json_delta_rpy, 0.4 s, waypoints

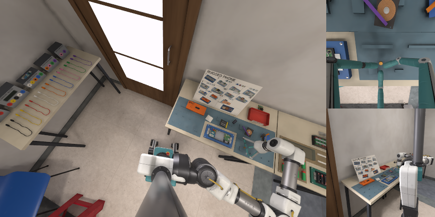R 242 -649 7, 0 -1 -100, -70 -71 1, 15, tips 0 -14 167, 12 7 167, -12 7 167. Base. Camera 117 -3 949, 36 6 -93, 15 -99 -1

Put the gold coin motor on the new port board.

{"arm": {"position": {"x": -0.9, "y": -1.0, "z": -6.5}, "rotation": {"roll": 0.1, "pitch": 0.0, "yaw": -0.1}, "thumb": {"thumb_x": 0.0, "thumb_y": -0.2, "thumb_z": 0.1}, "index": {"index_x": -0.3, "index_y": -0.4, "index_z": 0.2}, "middle": {"middle_x": -0.5, "middle_y": 0.3, "middle_z": -0.2}}, "base": {"forward": -0.1, "left": -0.1, "turn_left": 0.0}}
